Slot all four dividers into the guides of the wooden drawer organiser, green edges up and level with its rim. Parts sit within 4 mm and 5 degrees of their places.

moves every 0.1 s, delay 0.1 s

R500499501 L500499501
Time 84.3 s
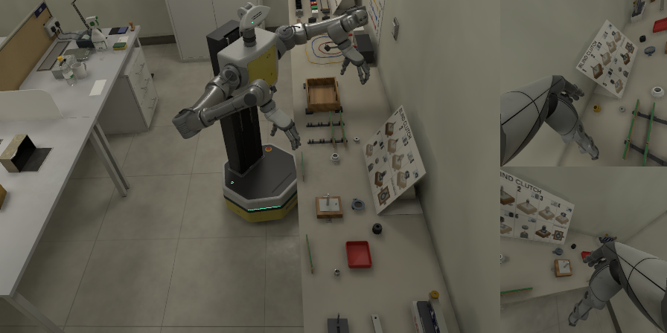C546 R509780547500600500576500435104t509490633i525612635m507613635r489613631e409761563 L596788654500600500424500565104t509510633i525388635m506387635r489387631e615758746

B500495503
B499484512
B499469524
L496499499 B499455535
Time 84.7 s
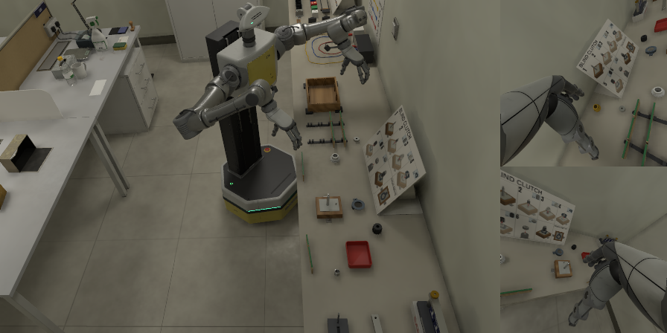C546 R511779546500600500577500437104t509490633i525612635m507613635r489613631e409762560 L595788655500600500423500563104t509510633i525388635m506387635r489387631e613758746

R495501497 B500446541
B500442543
B500445541
B499454536
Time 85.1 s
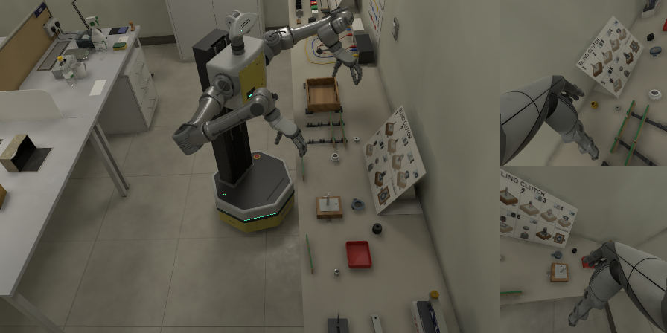C546 R514780534500600500584500446104t509490633i525612635m507613635r489613631e413762539 L585788652500600500416500554104t509510633i525388635m506387635r489387631e594758746

B499467526
B499482514
B499489508
B497483513
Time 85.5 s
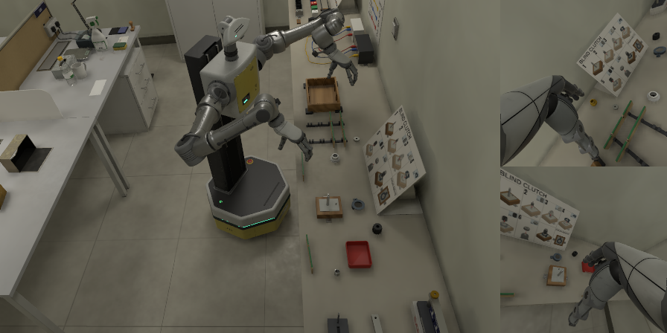C546 R517780529500600500587500451104t509490633i525612635m507613635r489613631e417762524 L581788651500600500413500549104t509510633i525388635m506387635r489387631e581758746

L499499500 B493468525
B490454534
B489445540
B489443542
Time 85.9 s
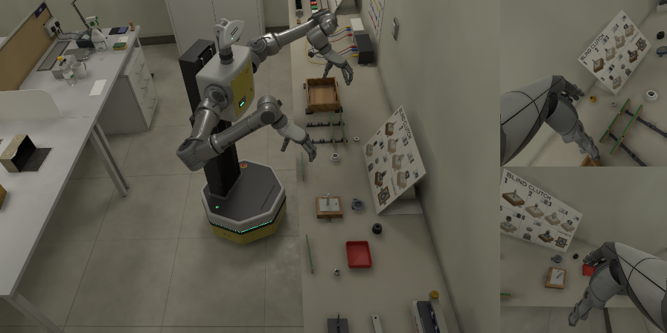C546 R520779525500600500591500458104t509490633i525612635m507613635r489613631e419761514 L574788651500600500409500542104t509510633i525388635m506387635r489387631e569758745

B490447541
B491455535
B493467526
B496482513
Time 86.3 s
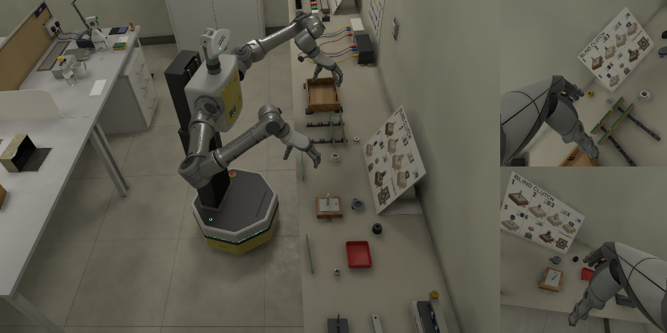C546 R522780517500600500595500468104t509490633i525612635m507613635r489613631e424762495 L563788648500600500405500532104t509510633i525388635m506387635r489387631e547758742

hold
hold
hold
hold
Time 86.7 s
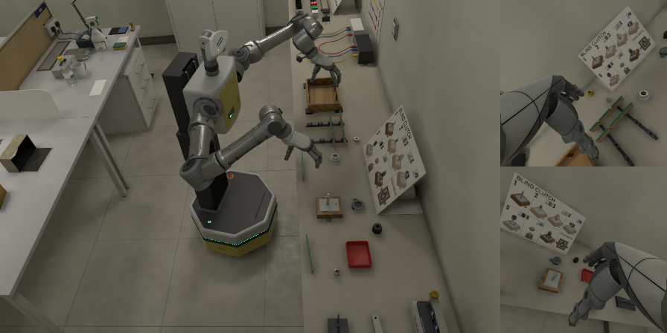C546 R523779516500600500595500470104t509490633i525612635m507613635r489613631e426762491 L561788648500600500405500530104t509510633i525388635m506387635r489387631e542759741

hold
R498499500 L498499500
Lr500504501
Lr499525499
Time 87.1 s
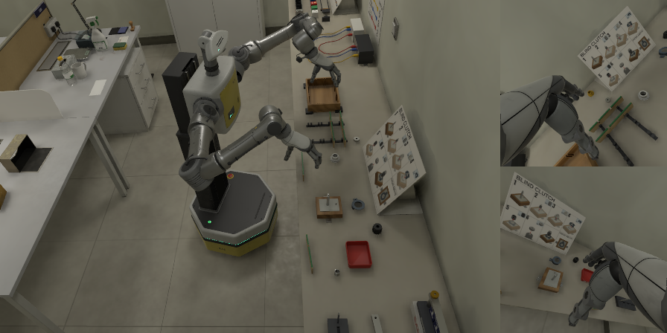C546 R523780516500600500595500470104t509490633i525612635m507613635r489613631e425761491 L561788648500600500405500530104t509510633i525388635m506387635r489387631e543758740

Li501500500r499561478
Lr500562450
Lr502536445
hold
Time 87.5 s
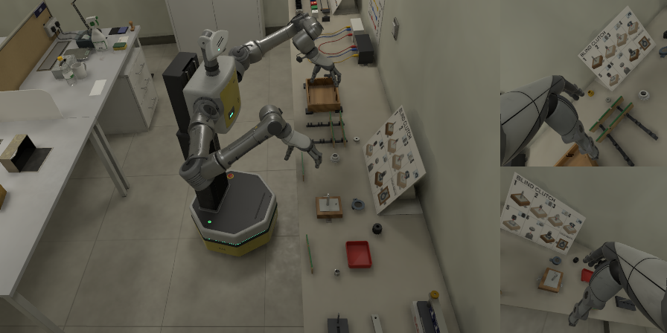C546 R523780516500600500595500470104t509490633i525612635m507613635r489613631e425762491 L561788648500600500405500530104t509510633i526388635m506387635r488455594e543758741

hold
Lr501500496
L500501501t501496501i500503501m500502500
L502508500500499499500t501492501i500507501m500506500r500500499
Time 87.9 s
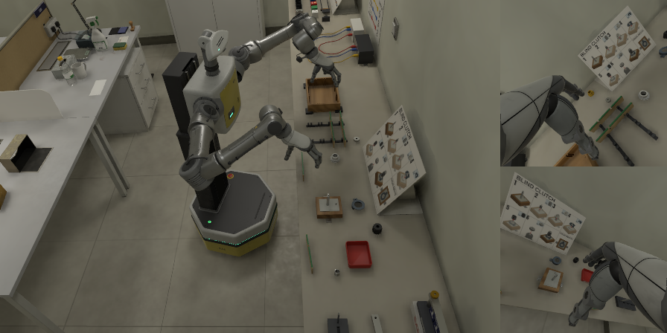C546 R523780516500600500595500470104t509490633i525612635m507613635r489613631e425762491 L561788648500600500405500530104t509510633i526388635m506387635r489457572e543758741

L504517500499498498500t502490500i500509500m500509500
L508526499499498498500t502490500i500510499m500510500
L511534499499497498500t502490500i500509499m500510500
L513542498499497498500t502490500i500510500m500511500
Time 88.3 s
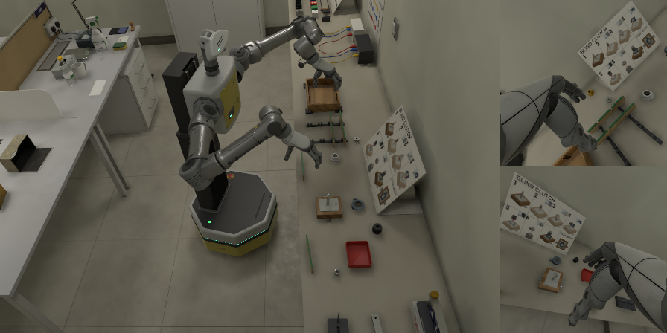C546 R523780516500600500595500470104t509490633i525612635m507613635r489613631e425762491 L564796648502600500404502528082t511497634i526400635m506398635r489457572e543762741

L513545497499496498500t502490500i500510500m500511500
L514547497499496498500t502490500i500510500m500511500
L515547497499496497500t502490500i500510500m500511500
L515547497499496497500t502491500i500511500m500511500
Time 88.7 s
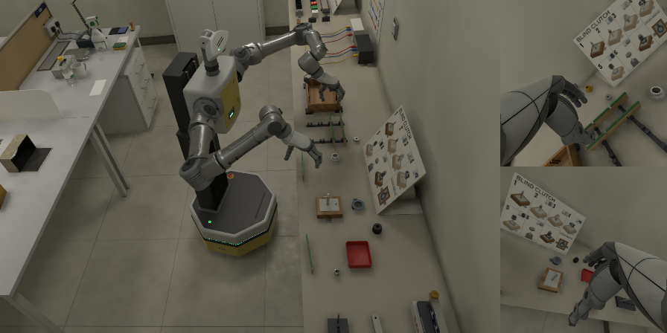C546 R523780516500600500595500470104t509490633i525612635m507613635r489613631e425762491 L570815646504600499403504522056t513485634i526413635m506413635r489457572e544771740

L515547497499495498500t501491500i500511500m500511500
L518546496499494498500t500497500i500502500m500502500r500500499
L521542495500494498500t500502500i500500501m500501500r500500499
L522534495500493498500t500501500i500502500m500502500r501500500
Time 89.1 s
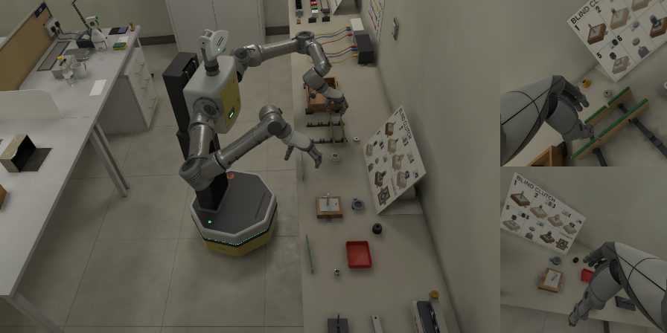C546 R523780516500600500595500470104t509490633i525612635m507613635r489613631e425761491 L578835644506600498401507515038t514476634i526422635m506422635r489457571e545782737

L521525495500494499500t501496500r500500501
L518514496499495499500t501486498i499507498m500506498r500500499
L512508498499496499500t500500501i500501500m501500500r500500499
L506503499t500501500m500499500r500500501
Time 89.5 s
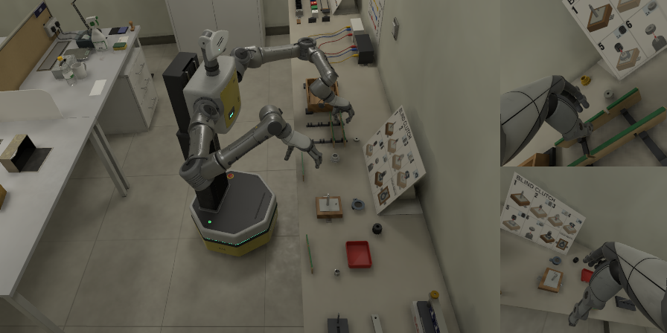C546 R523780516500600500595500470104t509490633i525612635m507613635r489613631e425761491 L585844642507600499401507508030t515472634i525426635m506426635r489457571e547789732

Lt499504501m500498501r500500501
hold
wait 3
L499498503
hold
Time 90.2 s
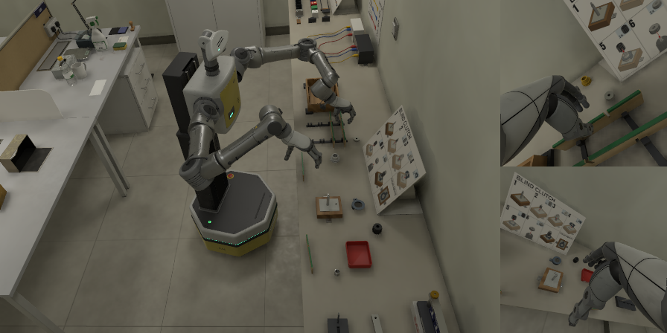C546 R523780516500600500595500470104t509490633i525612635m507613635r489613631e425761491 L587845641508600499401508506032t515474634i526426635m507425635r489457571e547790731

hold
hold
L498506500t500498500i500502500m500502500
L497512499501500500500t501494499r500500499
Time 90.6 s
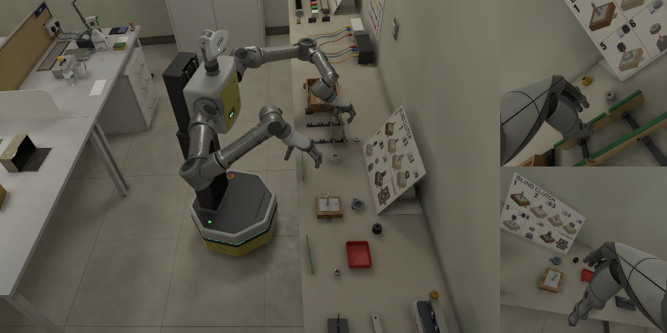C546 R523780516500600500595500470104t509490633i525612635m507613635r489613631e425761491 L587845641508600499401508506032t515474634i526426635m507425635r489457571e547789731

L497517500t500497500i500501500m500501500r499500500
L498517500t501496500i500504500m500504500r499500500
L499516501t501497500i500505500m500505500r500500501e498514498
L499512501t501496500i500505500m500505500r501500500
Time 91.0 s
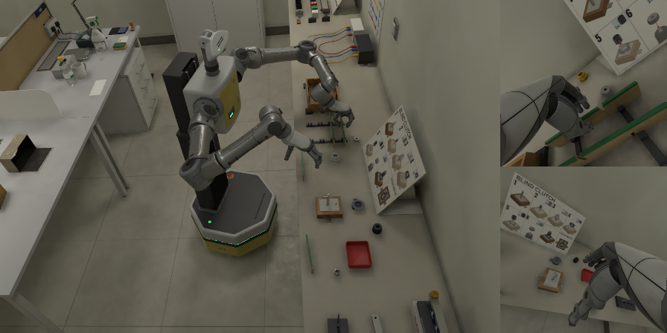C546 R523780516500600500595500470104t509490633i525612635m507613635r489613631e425761491 L586852641508600500400508506024t515469634i526429635m507428635r489457571e547793730

L499507501t501496500i500504500m500505500
Lt500498499i500502499m500501499
Lt500493498i499504499m500504499r500500497
Lt500499500i500503500m500503500r499500500
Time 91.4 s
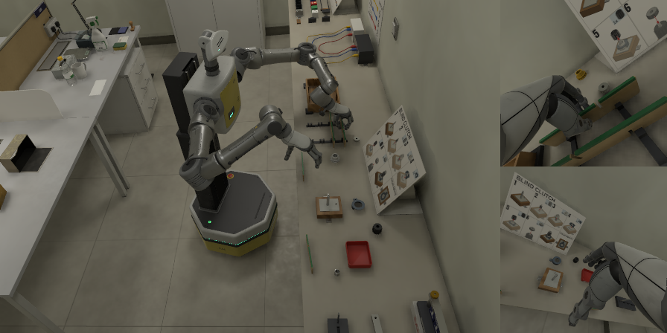C546 R523780516500600500595500470104t509490633i525612635m507613635r489613631e425762491 L586855641508600500400508506014t516465634i526434635m507433635r490457571e546796730

Lt500499501i500503501m500503501r500500501
Lt500500501i500503500m500504500
Lt500497501i500505500m500505500
Lt501496500i500505500m500505500
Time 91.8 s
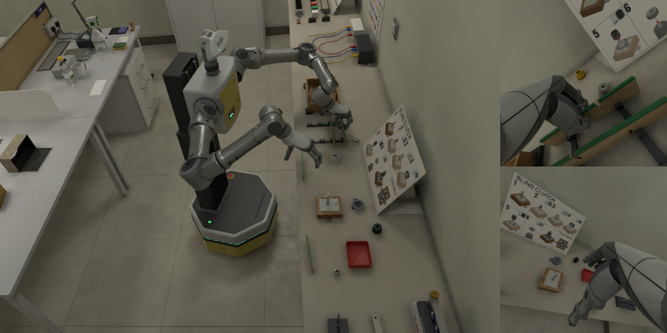C546 R523780516500600500595500470104t509490633i525612635m507613635r489613631e425762491 L586854641508600500400508506008t516462634i525438635m507438635r489457571e546796730

Lt501496500i500504500m500504500
Lt500498500i500503500
Lt500495498i499502499m500501499r500500499
Lt501490497i499504498m500503498r500500497
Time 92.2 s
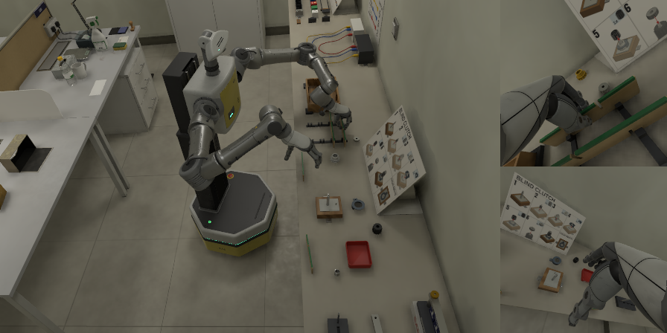C546 R523780516500600500595500470104t509490633i525612635m507613635r489613631e425762491 L586854641508600500400508506003t517461635i526442636m507442636r490457571e546796730

Lt501487496i499505498m500504498
Lt501489496i499505498m500504498r500500497
Lt501489497i499506498m499505498r500500497
Lt501489497r500500497
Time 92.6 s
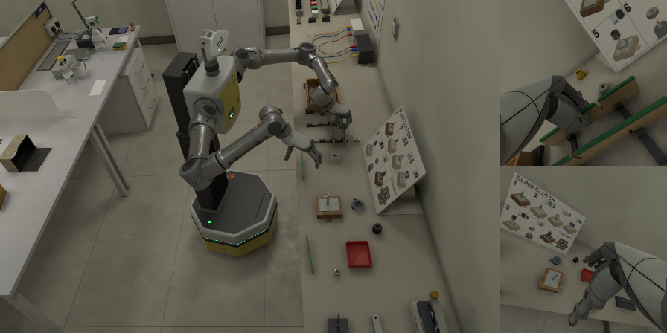C546 R523780516500600500595500470104t509490633i525612635m507613635r489613631e425762491 L586854641508600500400508506001t517459634i526442636m507442635r490457568e546796730

Lt501489497r500500497
Lt501489496r500499497
L500498501t501489496r500499497
L500490501t501489496r500499497
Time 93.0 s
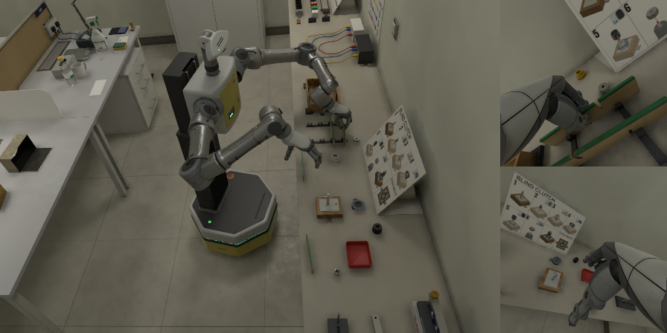C546 R523780516500600500595500470104t509490633i525612635m507613635r489613631e425762491 L586854641508600500400508506001t517459634i526442636m506442635r490456564e546796730

L499480501t501489496
L499468501t501489496r499499498
L498461505t501489497
L493464520t500489497r500498499
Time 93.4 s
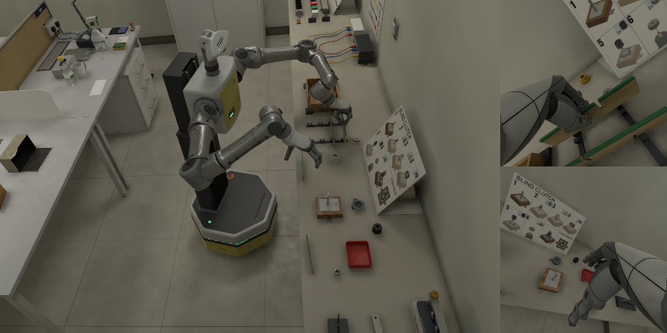C546 R523780516500600500595500470104t509490633i525612635m507613635r489613631e425762491 L586845641508600499401508506001t517459634i526442636m506442635r489455561e547792730

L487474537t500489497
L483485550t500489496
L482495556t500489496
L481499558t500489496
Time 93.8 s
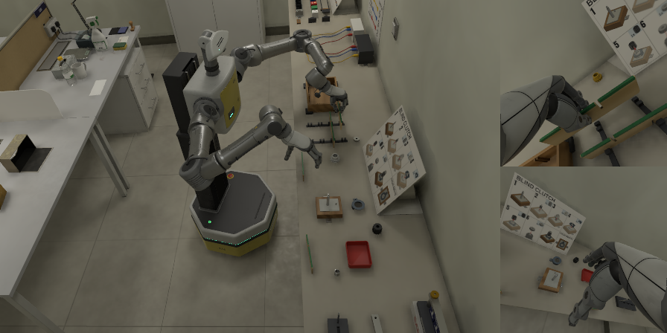C546 R523780516500600500595500470104t509490633i525612635m507613635r489613631e425762491 L581836657508600499401509506001t517459634i526442636m506442635r489453560e543783743

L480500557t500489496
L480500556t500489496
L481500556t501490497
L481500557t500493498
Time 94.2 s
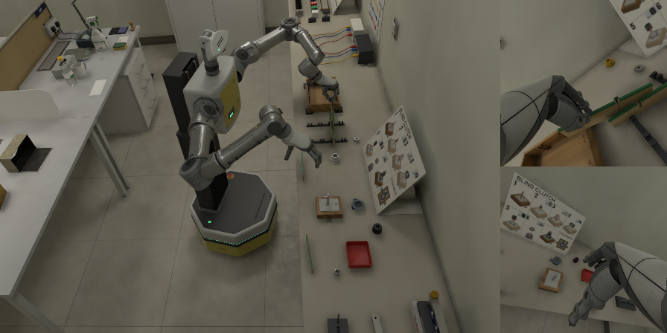C546 R523779516500600500595500470104t509490633i525612635m507613635r489613631e425762491 L574836680508600499401509506000t518454633i526444635m506445634r489453560e528775765

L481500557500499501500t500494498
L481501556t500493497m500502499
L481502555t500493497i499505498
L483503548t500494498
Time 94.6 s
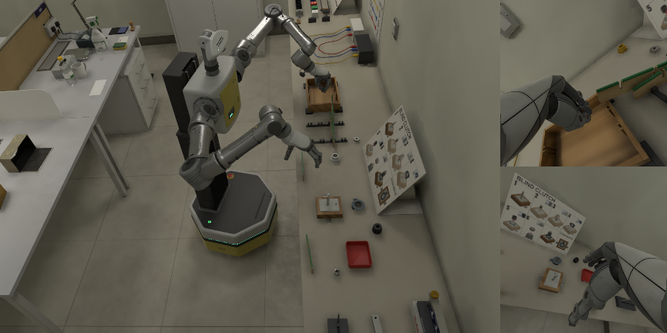C546 R523779516500600500595500470104t509490633i525612635m507613635r489613631e425762491 L567836703508600499400508506000t518453633i526444635m506446634r489453560e506762780

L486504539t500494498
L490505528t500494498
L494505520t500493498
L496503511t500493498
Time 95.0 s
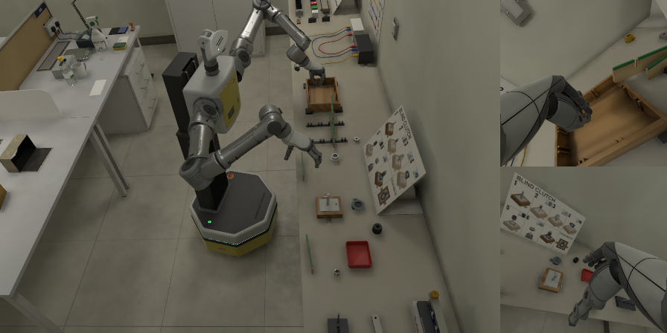C546 R523779516500600500595500470104t509490633i525612635m507613635r489613631e426762491 L563838717508600499400508506000t518454633i526444635m506446634r489453560e491750785

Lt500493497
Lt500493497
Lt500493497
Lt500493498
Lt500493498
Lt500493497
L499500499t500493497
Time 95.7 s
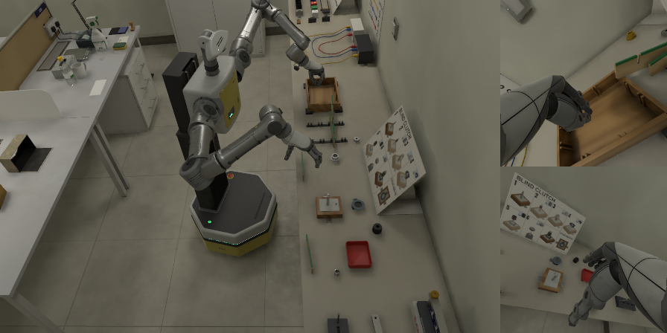C546 R523779516500600500595500470104t509490633i525612635m507613635r489613631e426762491 L562839720508600499400508505000t518453633i526444635m506446634r489453560e489748785

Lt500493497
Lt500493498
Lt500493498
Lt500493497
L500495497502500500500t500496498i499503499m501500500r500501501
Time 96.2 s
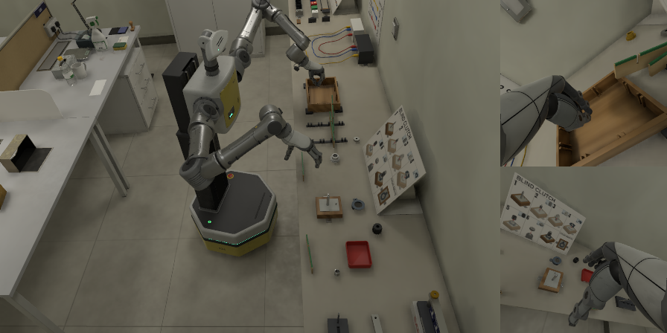C546 R523779516500600500595500470104t509490633i525612635m507613635r489613631e426762491 L562839720508600499400508505000t518453633i526444635m506446634r489453560e489749785

L501488492504500500500t498506500i500495500m501492501r500502505
L504482483506500500500t497516501i500483502m500487501r500501507
L507478472508501500500t497519502i500484501m500482502r500502509
L510480460508501500500i499488500m500487501r500502507
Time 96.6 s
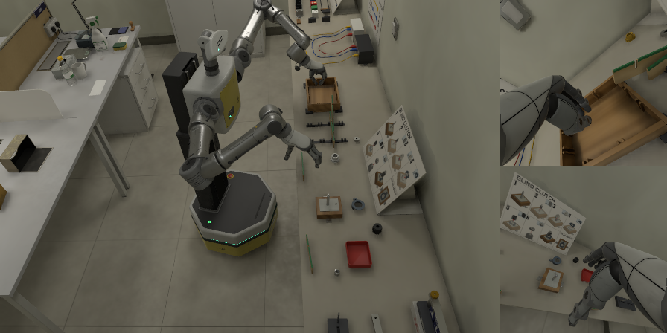C546 R523779516500600500595500470104t509490633i525612635m507613635r489613631e426762491 L563835717508600504400507506005t517459633i526438635m507438634r489455565e492751784

L512486450508501500500
L514493444508501500500
L515497441508502500500i500499500e571540453
L515502441508502499500e565533446
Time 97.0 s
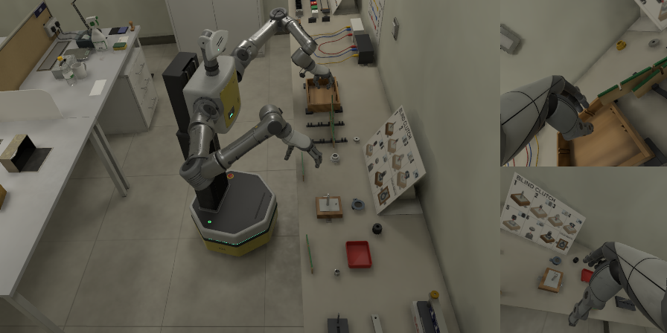C546 R524779516500600500595500470104t509490633i525612635m507613635r489613631e426762491 L568829695508598517401506508031t515473635i525426635m507425635r489457572e514766776

L514507442507502499500
L513512448506502499500
L511515457
L507515469
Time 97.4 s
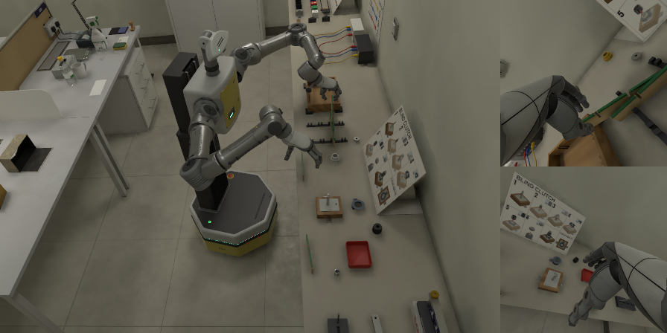C546 R523780516500600500595500470104t509490633i525612635m507613635r489613631e426762491 L573832675509596525401506511032t515473635i525425635m507425635r489457572e537778752

L504513480
L503508489499501500500
hold
L500500500
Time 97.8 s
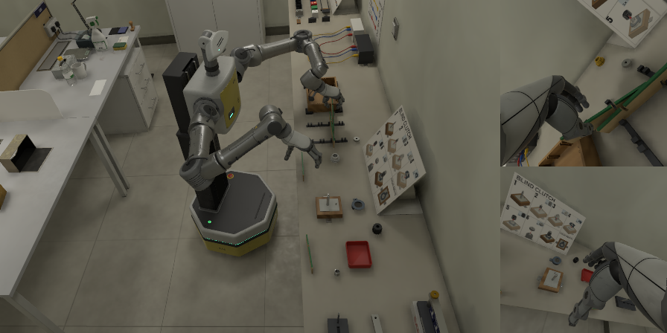C546 R523780516500600500595500470104t509490633i525612635m507613635r489613631e425762491 L576837664509596526401506512032t515473635i525425635m507425635r489457572e543783742

hold
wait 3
L499500502
hold
hold
